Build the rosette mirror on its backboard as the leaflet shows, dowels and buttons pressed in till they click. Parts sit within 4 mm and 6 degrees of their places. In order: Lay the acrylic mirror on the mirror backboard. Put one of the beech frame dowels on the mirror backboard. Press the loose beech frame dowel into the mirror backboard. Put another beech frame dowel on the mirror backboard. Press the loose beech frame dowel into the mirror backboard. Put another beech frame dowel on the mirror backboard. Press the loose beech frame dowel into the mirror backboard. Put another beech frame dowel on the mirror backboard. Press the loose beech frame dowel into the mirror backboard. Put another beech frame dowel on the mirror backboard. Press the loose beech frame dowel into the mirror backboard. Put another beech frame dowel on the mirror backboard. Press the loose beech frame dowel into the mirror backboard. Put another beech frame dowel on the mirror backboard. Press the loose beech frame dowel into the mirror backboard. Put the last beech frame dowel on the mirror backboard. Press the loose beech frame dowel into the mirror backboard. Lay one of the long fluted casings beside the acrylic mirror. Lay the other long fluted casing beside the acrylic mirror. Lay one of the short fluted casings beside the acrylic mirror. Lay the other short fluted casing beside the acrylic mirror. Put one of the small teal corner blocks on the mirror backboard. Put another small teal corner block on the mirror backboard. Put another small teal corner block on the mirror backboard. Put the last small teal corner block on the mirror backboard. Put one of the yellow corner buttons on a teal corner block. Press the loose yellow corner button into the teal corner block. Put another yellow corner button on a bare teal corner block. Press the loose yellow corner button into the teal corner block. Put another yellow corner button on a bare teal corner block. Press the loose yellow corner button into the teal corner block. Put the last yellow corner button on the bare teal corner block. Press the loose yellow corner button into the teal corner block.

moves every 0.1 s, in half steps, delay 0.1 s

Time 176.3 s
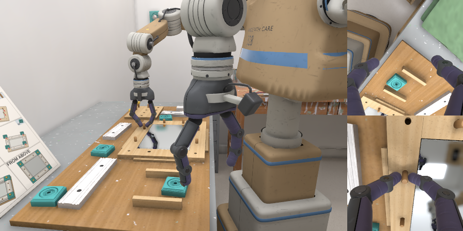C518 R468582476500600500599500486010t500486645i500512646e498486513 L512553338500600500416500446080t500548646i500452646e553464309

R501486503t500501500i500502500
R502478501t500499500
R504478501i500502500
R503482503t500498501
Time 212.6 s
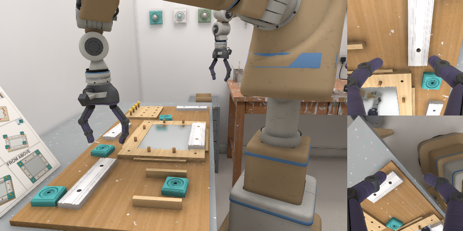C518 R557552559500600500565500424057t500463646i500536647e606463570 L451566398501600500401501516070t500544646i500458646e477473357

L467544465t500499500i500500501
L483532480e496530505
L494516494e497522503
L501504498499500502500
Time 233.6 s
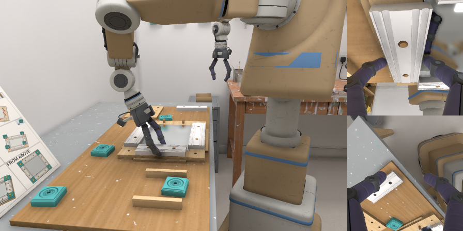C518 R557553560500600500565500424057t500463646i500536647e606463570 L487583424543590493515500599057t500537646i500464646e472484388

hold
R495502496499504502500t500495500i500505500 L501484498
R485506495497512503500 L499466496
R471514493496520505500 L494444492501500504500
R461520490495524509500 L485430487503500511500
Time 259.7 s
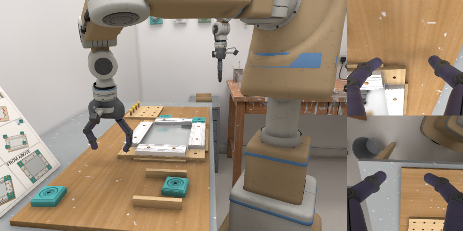C518 R557552559500600500486500401057t500463646i500537647e606464570 L451573404494599513400493507071t500544646i500456647e479484351

Re494500498 L431496420490496497500e494490513
L431496420490498497500
L432498422489498496500
L435504426489498496500
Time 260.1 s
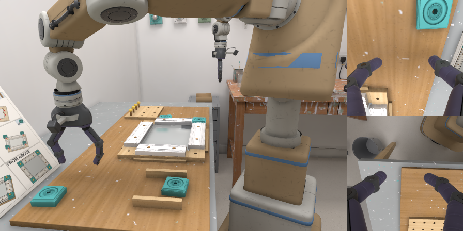C518 R557552559500600500486500401057t500463646i500537647e606464570 L435573386498600507400497505071t500544646i500456647e478482352

L441508434490498499500
L458512453492498500500
L477516474
L491510489
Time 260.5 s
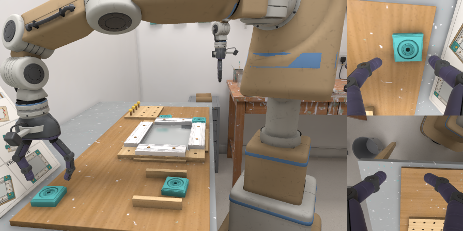C518 R557552559500600500486500401057t500463646i500537647e606464570 L423577373501600501400501504071t500544646i500456647e474486366

L499502497
hold
hold
hold
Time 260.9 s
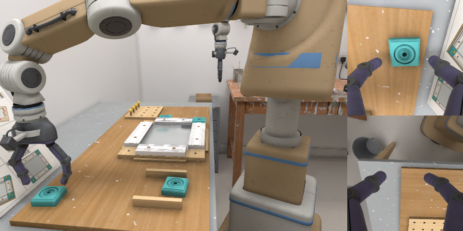C518 R557552559500600500486500401057t500463646i500537647e606464570 L422577373500600501400500504071t500544646i500456647e473487366

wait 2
L506496502
L505496504
hold
L506496502
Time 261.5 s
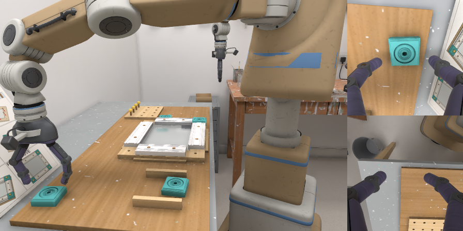C518 R557552559500600500486500401057t500463646i500537647e606464570 L422577373500600501400500504071t500544646i500456647e473487366

hold
hold
L504506499498502499500
L506516500
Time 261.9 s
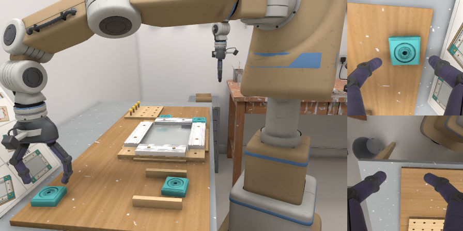C518 R557552559500600500486500401057t500463646i500537647e606464570 L423577373500600500400500504071t500544646i500456647e473487367

L506528502
L504534499
L504530499499502502500
L504520501
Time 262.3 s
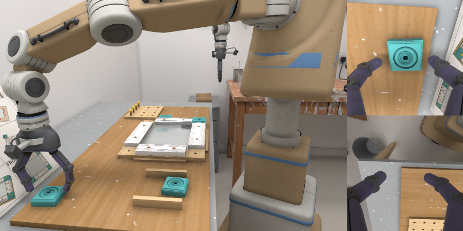C518 R557552559500600500486500401057t500463646i500537647e606464570 L423583373500600500400501504071t500544646i500456647e473491369

L504508499
L504500501
hold
Lt500495500i500505500
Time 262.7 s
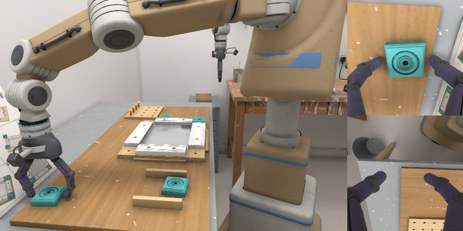C518 R557552559500600500486500401057t500463646i500537647e606464570 L423587374500600499400500505071t500544646i500456647e473493369

hold
Lt500495500i500505500
L504496499t500495500i500505500
Lt500495500i500505500
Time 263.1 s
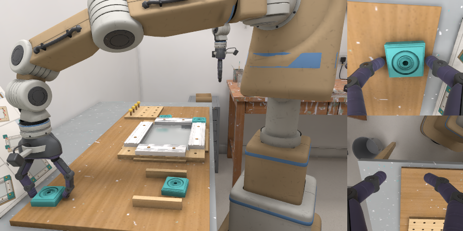C518 R557552559500600500486500401057t500463646i500537647e606464570 L423587374500600499400500505062t500539646i500461647e473493369

Lt500495500i500505500
Lt500495500i500505500
Lt500499500i500502500
Lt500494499i500509498
Lt500489497i500517496
Lt500486497i500521495
hold
Lt500486497i500521495
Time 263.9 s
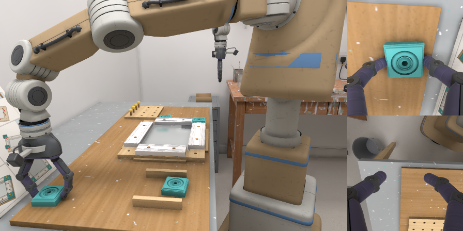C518 R557552559500600500486500401057t500463646i500537647e606464570 L423587373500600499400500505052t500534646i500466646e473493369

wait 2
L504492499
L504488499
L504484501
L505474504
L512450514
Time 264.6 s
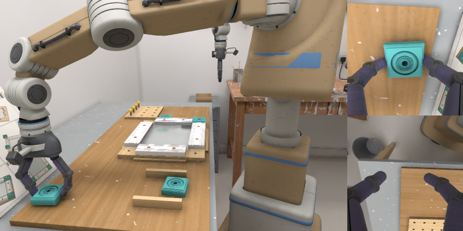C518 R557552559500600500486500401057t500463646i500537647e606464570 L423585373500600499400500505052t500534646i500466646e473492369

L523432528
L538438554501502498500
L551458579501504498500
L558478591501504498500
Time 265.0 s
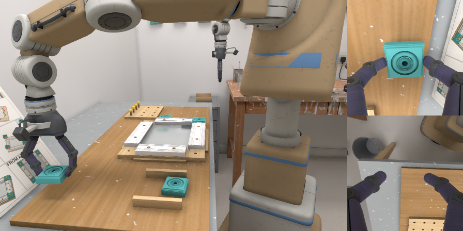C518 R557552559500600500486500401057t500463646i500537647e606464570 L427574380499600500400499506052t500534646i500466646e474484363

L558490595501504498500e493488523
L558496595501506498500e491486537
L559496594e489490543
L559498594503504499500e490496547
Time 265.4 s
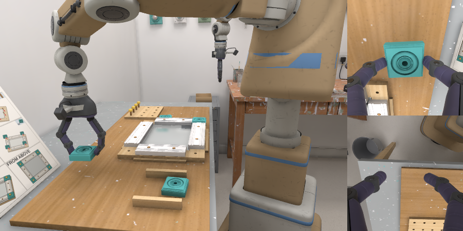C518 R557552559500600500486500401057t500463646i500537647e606464570 L439571400499600499400499510052t500534646i500466646e474481365

L558500591503506499500
L553506585
L549514578501504498500
L533520554
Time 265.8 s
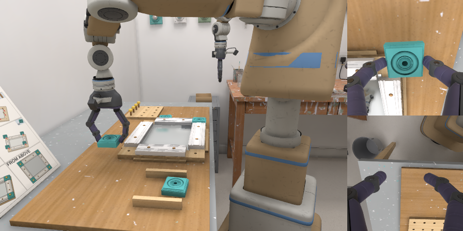C518 R557552559500600500486500401057t500463646i500537647e606464570 L451572420500600500401500513052t500534646i500466646e472481376

L518522529
L509514511
hold
hold
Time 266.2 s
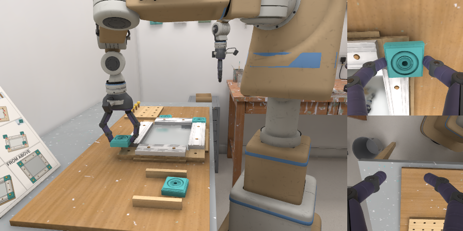C518 R557552559500600500486500401057t500463646i500537647e606464570 L456577429500600500401500514052t500534646i500466646e472484383

hold
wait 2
L499498496
hold
hold
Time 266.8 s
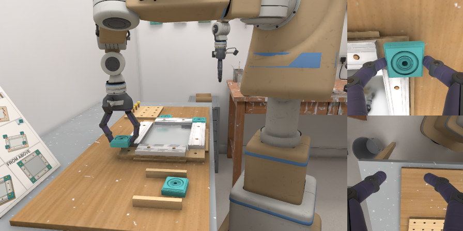C518 R557552559500600500486500401057t500463646i500537647e606464570 L456577428500600500401500514052t500534646i500466646e472484383

hold
L503502499500502500500
L503508499
L503516499
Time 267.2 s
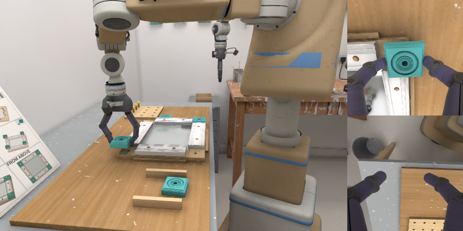C518 R557552559500600500486500401057t500463646i500537647e606464570 L456578428500600500401500515052t500534646i500466646e472485383

L503522499
L503520499
L503512499t500489498i500516497
L503504499t500496499i500505499
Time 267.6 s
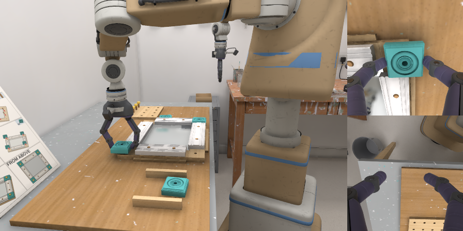C518 R557552559500600500486500401057t500463646i500537647e606464570 L456582428500600500401501515052t500534646i500466646e472487384

Lt500501500i500499500
Lt500503500i500498500
hold
Li500499500
hold
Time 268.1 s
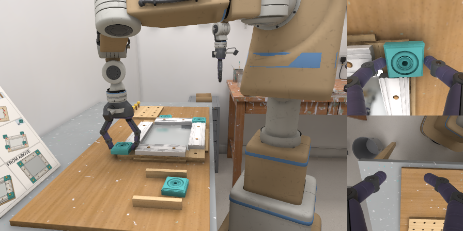C518 R557552559500600500486500401057t500463646i500537647e606464570 L456583428500600500401500515057t500537646i500463646e472487384

L499496497497502489500
L497492497495502475500
L499492497495500467500
L504492499497498470500
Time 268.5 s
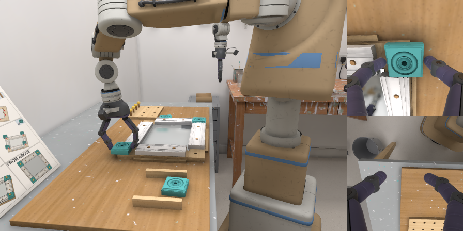C518 R557552559500600500486500401057t500463646i500537647e606464570 L455582428516599497403516515058t500537646i500463646e472488391

L513492500498500479500
L521492498e502496515
L523496493499500497500e499490496
L521498492e500492494
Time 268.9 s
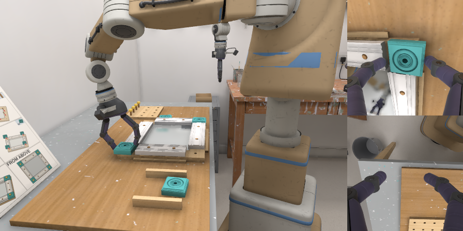C518 R557552559500600500486500401057t500463646i500537647e606464570 L458581428526597496405526515058t500537646i500463646e473488395

L514498496
hold
L500496500
L496494499
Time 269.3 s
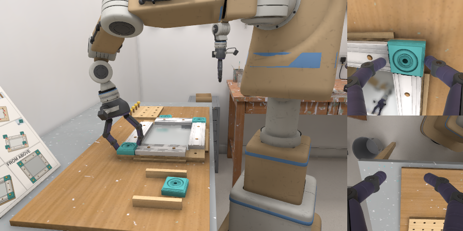C518 R557552559500600500486500401057t500463646i500537647e606464570 L460581428526596496405526515058t500537646i500463646e473487394

hold
L501496498
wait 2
L503484499
L503468497
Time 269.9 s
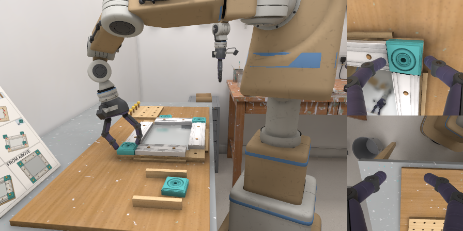C518 R557552559500600500486500401057t500463646i500537647e606464570 L459581428526596496405526515058t500537646i500463646e473486394

L506448487501500504500
L511434476501500509500e496448451
L518426462504500516500e502434425
L522424448504500522500e510434413
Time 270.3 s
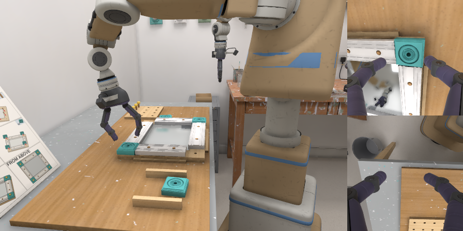C518 R557553559500600500486500401057t500463646i500537647e606464570 L460571426522597497404522515058t500537646i500463646e472479387

L523432444504500522500e516448413
L522442448502500520500e519464426
L516458461502500515500e516480448
L510472474501500511500e513480471
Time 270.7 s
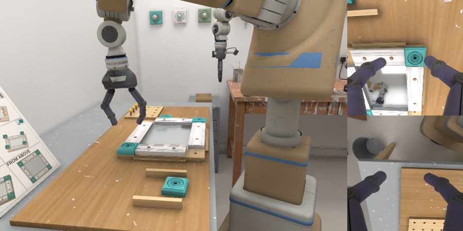C518 R557552559500600500486500401057t500463646i500537647e606464570 L464555414503600500401503516058t500537646i500463646e476466364

L507486485
hold
hold
hold
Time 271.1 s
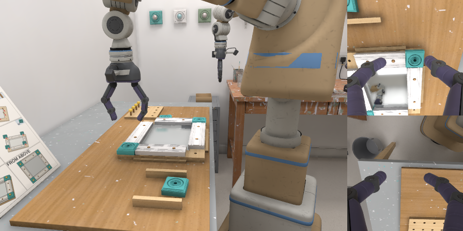C518 R557552559500600500486500401057t500463646i500537647e606464570 L465553411500600500401500515058t500537646i500463646e477464362

B500500502
B500500509
B500500520
B500500532
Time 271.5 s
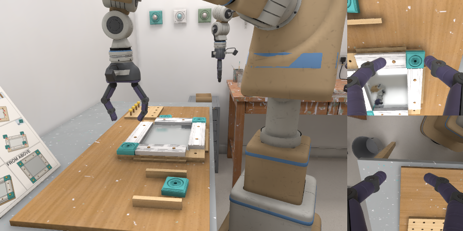C518 R555552559500600500488500401057t500463646i500537647e602464571 L466553409500600500401500514058t500537646i500463646e480464359

B500500542
B500499551
B500499559
B500500565
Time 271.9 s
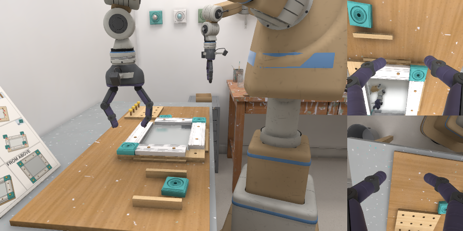C518 R541552554500600500499500400057t500463646i500537647e588464572 L470553395500600500400500502058t500537646i500463646e489464348

B500500571
B500499577
B500499576
L502496501 B500500578
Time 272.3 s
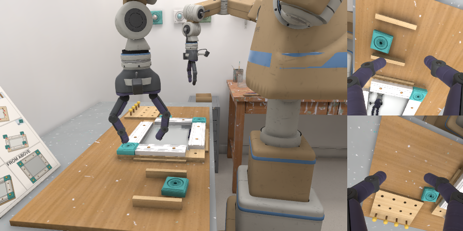C518 R518552542500600500520500402057t500463646i500537647e560464569 L482553371500600500402500481058t500537646i500463646e510464330

B500500578
B500500573
R502498501 B500500571
B500499563
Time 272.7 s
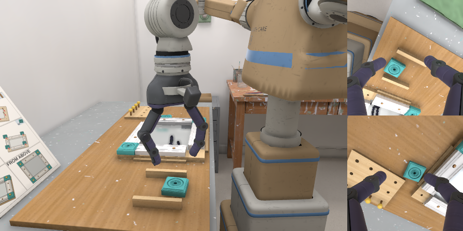C518 R493552521501600500545500411057t500463646i500537647e524464556 L503553347500600501410500456058t500537646i500463646e544464313

B500499557
B500500549
B500500539
B500500527
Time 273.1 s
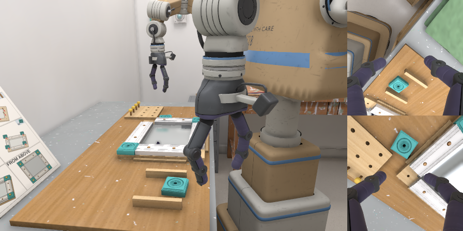C518 R482552506501600500558500418057t500463646i500537647e510464548 L517553335500600501418500443058t500537646i500463646e560464308

B500500517
hold
hold
Rt500499500i500501500 B500500500
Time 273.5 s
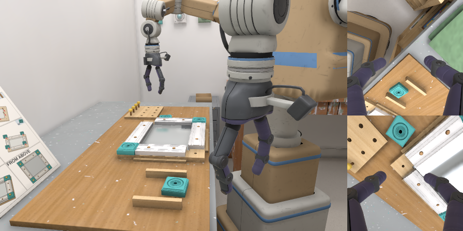C518 R478552500500600500562500422057t500463646i500537647e504464543 L523553332500600501421500439058t500537646i500463646e567464307

R503502503500494500500t500495500i500505500
R507506504500488500500
R510512509500482500500t500496500
R513516512500474500500
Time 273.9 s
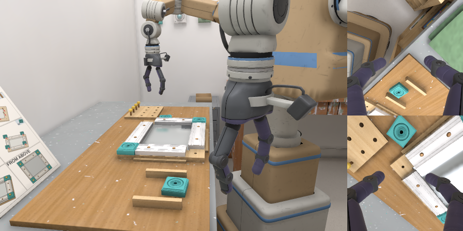C518 R479553500501600500566500425064t500459646i500540647e504465543 L523553331500600501421500438058t500537646i500463646e568464307

R514520515500470500500
R514522517499468502500
R514522515499466502500
R514522515500466500500
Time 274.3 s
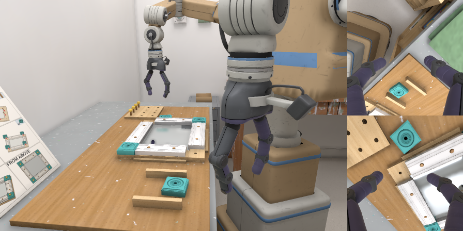C518 R482559504500600500582500443067t500458646i500542647e505468547 L523553332500600501421500439058t500537646i500463646e567464307

R516524515500466500500
R514524515500466500500
R514524517500468500500
R514524517500468500500
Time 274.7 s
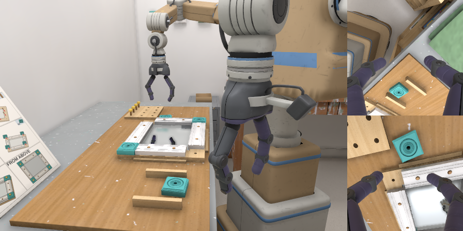C518 R484565507500600500594500467067t500458646i500542647e507472550 L523553332500600500421500439058t500537646i500463646e567464307

R516526517499466502500
R516528515500466500500
R515528513500468500500
R513528512500472500500
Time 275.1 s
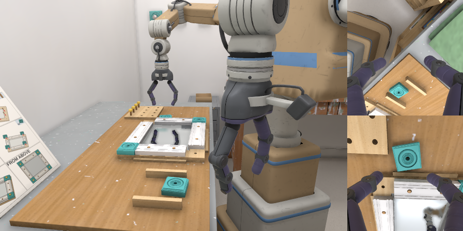C518 R487570510500600500599500489067t500458646i500542647e508474552 L523553332500600500421500439058t500537646i500463646e567464307

R510524509499480502500e503524505
R506522508499488502500e503524509
R505510504500494500500
hold
